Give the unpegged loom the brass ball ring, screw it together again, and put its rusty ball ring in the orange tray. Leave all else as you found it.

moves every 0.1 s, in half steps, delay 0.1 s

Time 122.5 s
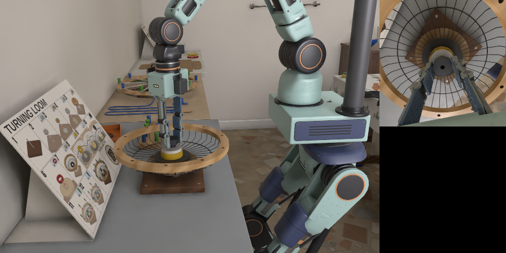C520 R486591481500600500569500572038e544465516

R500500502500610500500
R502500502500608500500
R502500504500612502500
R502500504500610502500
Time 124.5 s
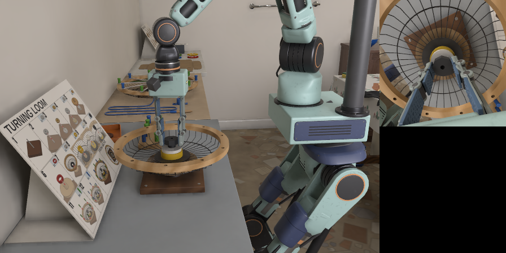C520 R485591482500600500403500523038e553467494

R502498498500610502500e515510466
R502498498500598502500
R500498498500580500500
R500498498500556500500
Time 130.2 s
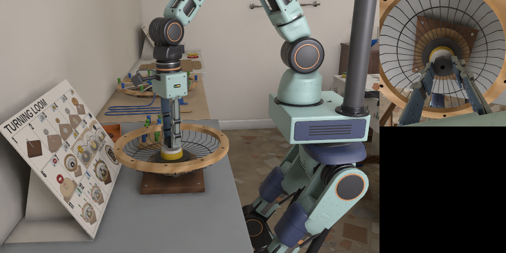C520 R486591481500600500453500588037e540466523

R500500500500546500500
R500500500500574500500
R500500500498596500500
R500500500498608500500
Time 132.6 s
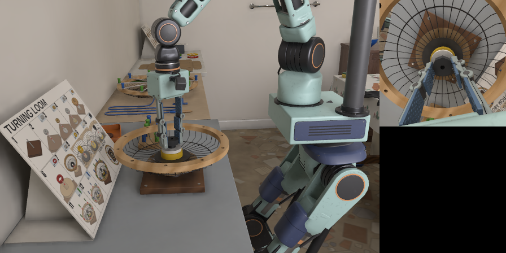C520 R485591482500600500417500444037e551465500

R504500498498610500500
R504500498500608500500
R502500498500612500500
R502498498498610500500
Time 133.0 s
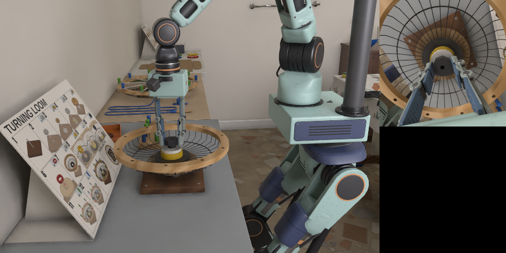C520 R485591482500600500403500523037e553467495

R502498498500612502500
R502498498500598502500e515510468
R500498498500582502500
R500498498500552502500
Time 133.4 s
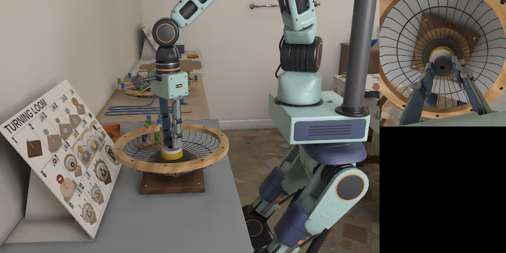C520 R486591482501600500447500585037e556468488

R500498500500524502500
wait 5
R500496500
hold
hold
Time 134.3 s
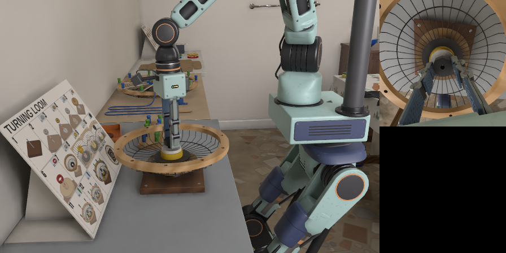C520 R486591481500600500462500593037e556469486

R500496500500500500512
hold
hold
hold
R500502500500492500500
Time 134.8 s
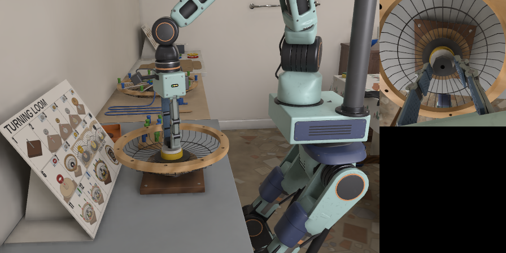C520 R486591481500600500463500593050e556469486

R500502500500468500500
R500500500500440500500
R500500502500416500500
R500500500500398500500
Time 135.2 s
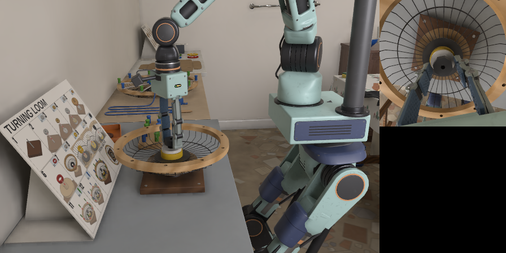C520 R486591481500600500441500581050e556468488

R500500500500390500500
R500498500500388502500
R500500500500390500500
R500500500500392500500
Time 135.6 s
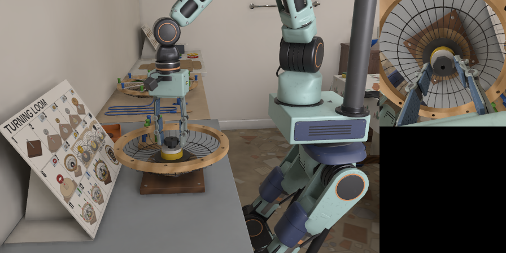C520 R486591481500600500401500513050e553466495

R500500500500390500500
R502500500500390500500
R500500500500392500500
R500500500502392500500
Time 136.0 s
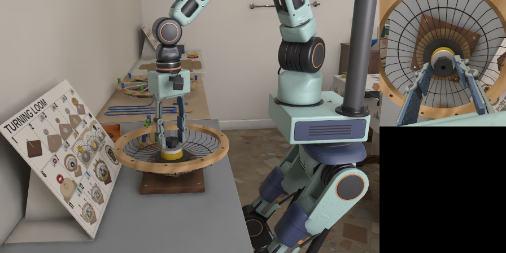C520 R486591481500600500424500435049e551465501

R500500500502390500500
R500500500500392500500
R500500500500388500500
R500500500500390500500
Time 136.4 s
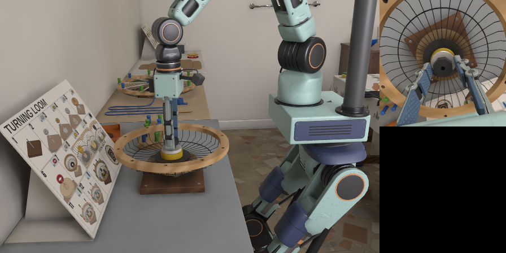C520 R486591481500600500497500400050e549464505

R500500500500388500500e492500512
R498500500500392500500
R500500500502390500500
R500500502502392500500
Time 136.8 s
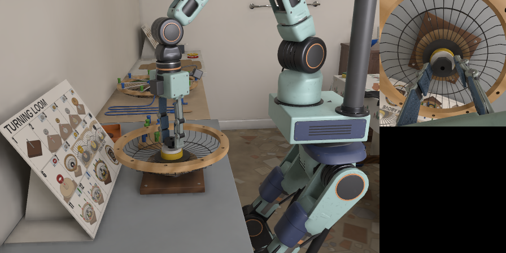C520 R486591481500600500572500431050e547464509

R500500500500392500500
R500500500500388500500
R500500500500388500500
R500500500502390500500
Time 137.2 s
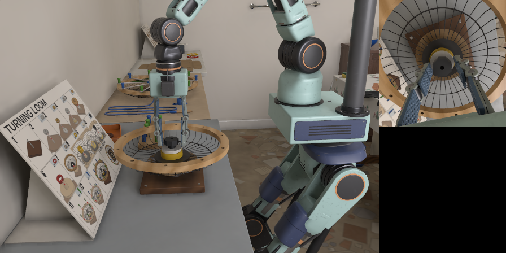C520 R486591481500600500600500508049e545464513

R500500500502388500500
R500500500500390500500
R500500500500390498500
R502502500500388498500
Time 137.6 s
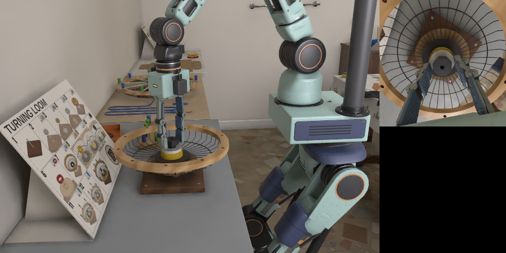C520 R485591481500600500562500578049e543465518

R500502500500390500500
R500500500500396500500
R500500500500410500500e494502512
R500500500500430500500
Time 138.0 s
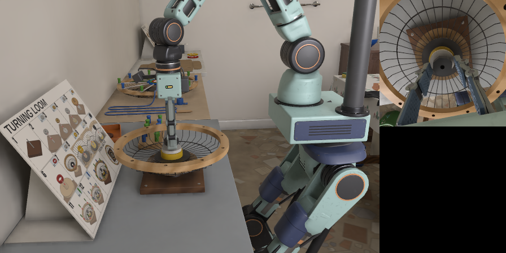C520 R486591481500600500484500599049e540466522

R502500500500462500500
hold
hold
hold
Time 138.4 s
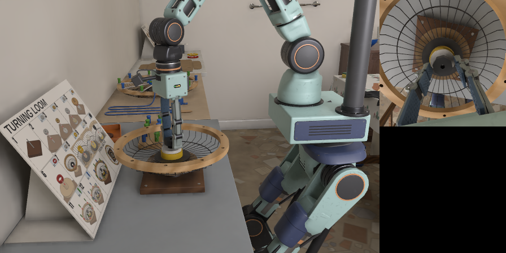C520 R486591482500600500452500588050e540466524

hold
hold
R500502500
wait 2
R498500500500500500478
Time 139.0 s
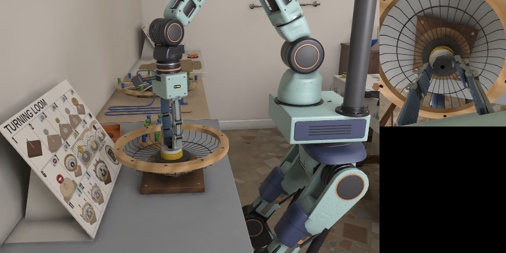C520 R486591481500600500453500588050e540466524

hold
R500500500
hold
hold
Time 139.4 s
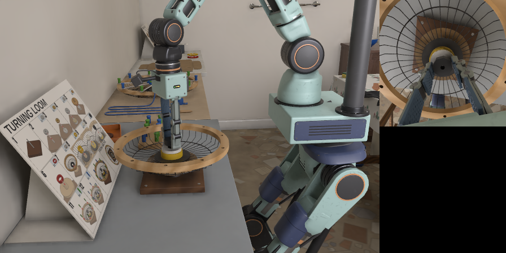C520 R485591481500600500453500588038e539466524

R500500500500518500500
R500500500500546500500
R500500500500576500500
R500500500500598500500
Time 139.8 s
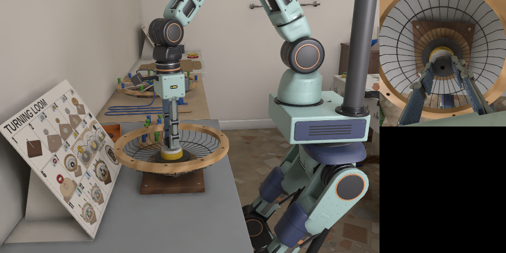C520 R485591481500600500475500597038e540466523

R500500500500610500500
R500500500500614500500
R500500502500614500500
R500500502500614502500
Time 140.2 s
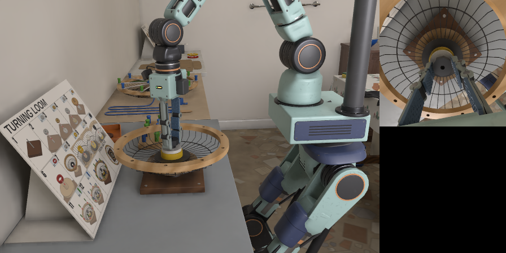C520 R485591481501600500554500584038e542465518

R502500502500614502500
R502500502500614500500
R502500502498614500500
R502500502498614502500
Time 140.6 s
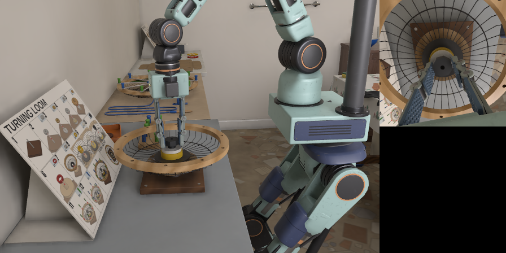C520 R485591481500600500599500514038e544465514

R502498502500612502500
R502498502500610500500
R502498502500614500500
R504498502500612500500e515500474
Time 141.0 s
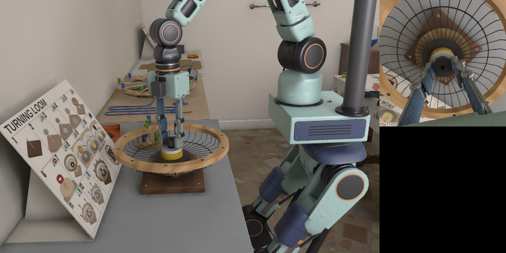C520 R485591481500600500575500434038e546464510

R504498502500612500500
R504498502500612500500
R504498502500612500500
R504498500500616500500
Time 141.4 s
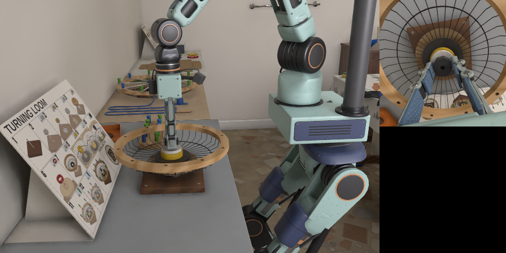C520 R485592481500600500499500400038e549465505

R504498500500612500500
R504498500498612500500
R504498500498612500500
R504498500498614500500
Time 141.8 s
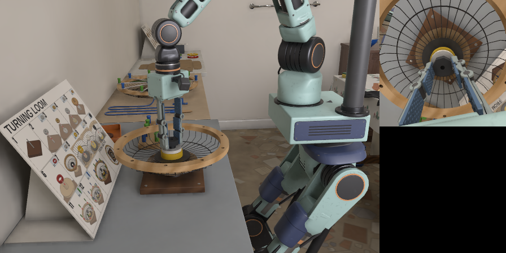C520 R485592482500600501424500435038e551465500

R504498500498614500500
R504498498498612500500
R502498498498610500500
R502498498500614500500
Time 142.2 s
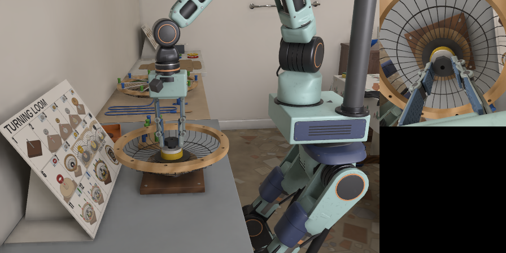C520 R485592482500600500401500515038e553466495

R502498498500602500500e517510468
R502498498500584500500
R502498498500570500500
R502498500500560500500
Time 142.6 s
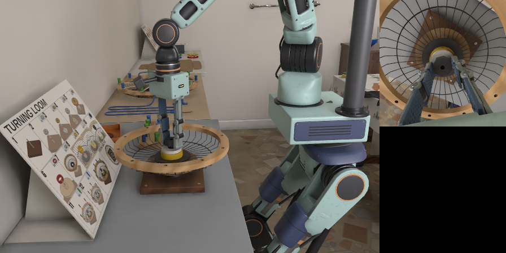C520 R485592482500600500435500576038e555469489

R500498500500558500500
R500498500500556500500
R500498500500542500500
hold
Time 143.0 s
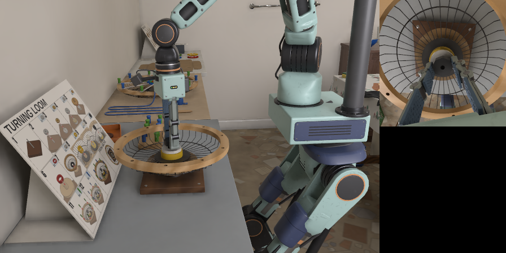C520 R486592481500600500471500596038e557470485

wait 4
R500496500
hold
hold
R502496500500508500500
R500496500500514500500e508504486
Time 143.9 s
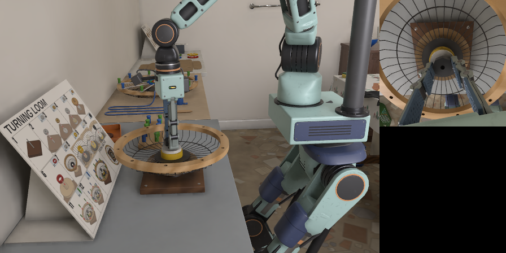C520 R486592481500600500475500597037e557470484

R500496500500518500500
R500496500500518500500e509508480
R500496500500518500500
R500496500500518500500e510508484
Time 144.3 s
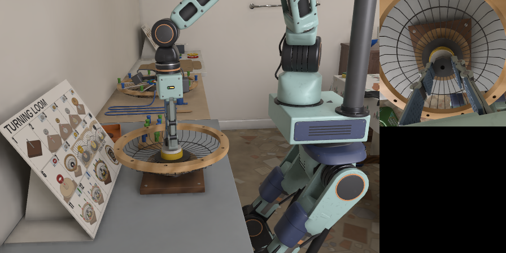C520 R486592481500600500485500599037e558472481

hold
hold
hold
R500496500500504500524
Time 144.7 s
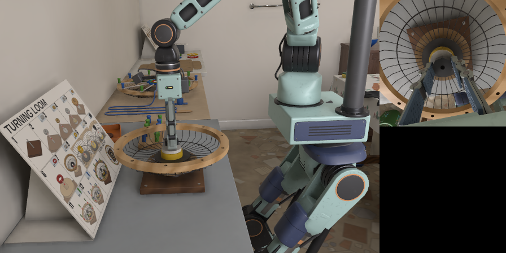C520 R486592481500600500491500600037e559473479

hold
hold
hold
hold
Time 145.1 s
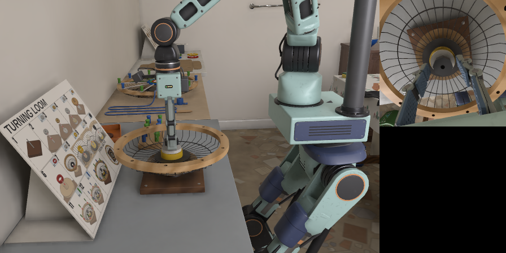C520 R485591481500600500493500600062e559473479

hold
R502492502e508500494
R502478502e516500490
R502460500e526500487
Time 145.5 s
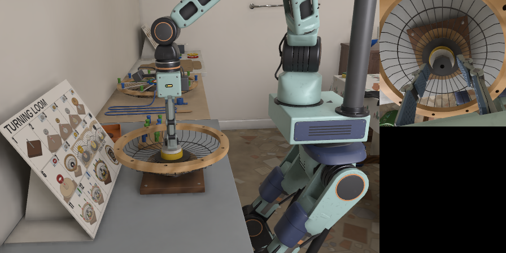C520 R486590482500600500493500600062e559473478

R500444500e532502485
R508432504e540502483
R518432507e546500485
R528442513e548502485
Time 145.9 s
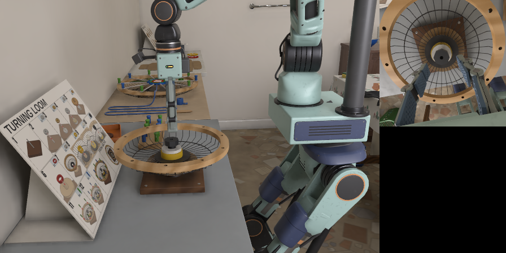C520 R487577482500600500493500600062e566473476

R536452517e549506481
R536466517e543512477
R530478513e533510481
R518490507e520504493
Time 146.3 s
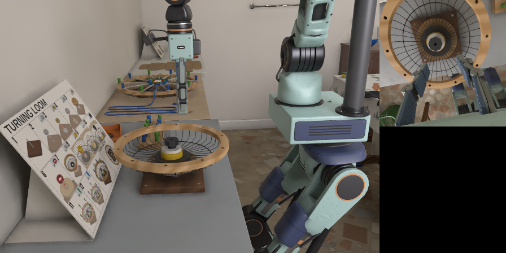C520 R494568486500600500493500600062e577474472

R508496504e506500500
hold
hold
hold
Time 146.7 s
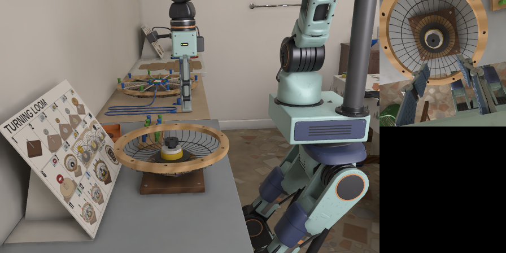C520 R496567486500600500493500600062e580474471

hold
hold
R500502500
hold
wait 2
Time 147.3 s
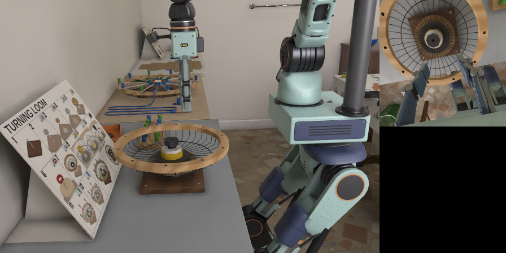C520 R496567486500600500493500600062e579474471

hold
hold
hold
hold
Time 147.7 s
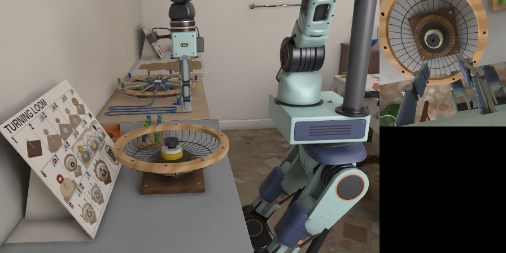C520 R496567486500600500493500600062e579474471

hold
hold
hold
hold
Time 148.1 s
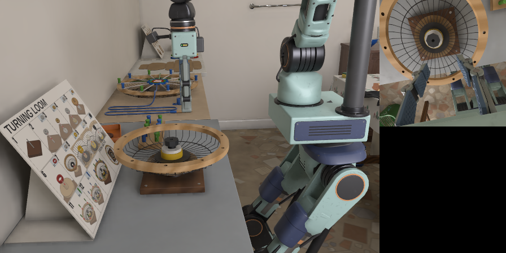C520 R496567486500600500493500600062e579474471

done
